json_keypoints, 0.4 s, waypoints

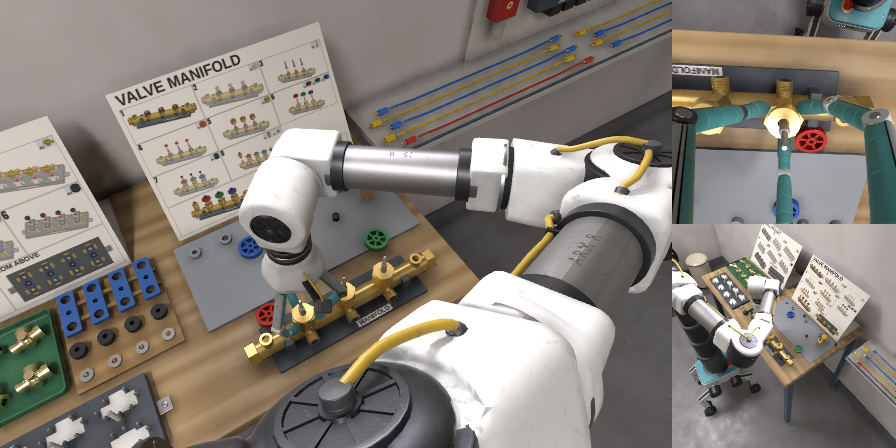R 338 -247 70, 0 0 -100, 34 94 0, 34, tips 0 -23 198, 20 11 199, -20 12 199. Base. Camera 10 -193 769, 55 -20 -81, -38 -92 -3
{"arm": {"points": [338.4, -246.7, 189.9, 329.2, -271.8, 69.8, 347.4, -221.3, 69.9], "thumb": [0.0, -23.5, 198.5], "index": [19.9, 10.9, 199.3], "middle": [-20.3, 12.1, 199.0]}, "base": [0.0, 0.0, 0.000]}

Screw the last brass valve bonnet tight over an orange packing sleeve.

{"arm": {"points": [338.8, -246.1, 190.4, 327.1, -276.1, 70.4, 350.6, -216.1, 70.4], "thumb": [0.0, -29.0, 198.5], "index": [25.5, 14.8, 199.4], "middle": [-24.9, 14.5, 199.0]}, "base": [0.0, -0.1, 0.000]}
